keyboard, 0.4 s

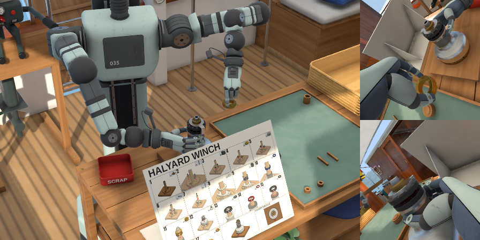R 49 1050 1379, 83 7 56, 56 0 -83, 45, tips 13 11 104, 18 68 105, 3 68 105, -11 69 102. L 159 1001 1494, -1 100 -1, 7 1 100, 23, tips 11 -15 104, 13 -64 105, 5 -38 52, -8 -36 47. Base. Camera 1172, 0 59 81, 100 0 0

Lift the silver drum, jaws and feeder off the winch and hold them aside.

R> r54 w1 x15 L> d27 f47 w28 e29 x16 thumb 2 -12 -5 index 2 12 -6
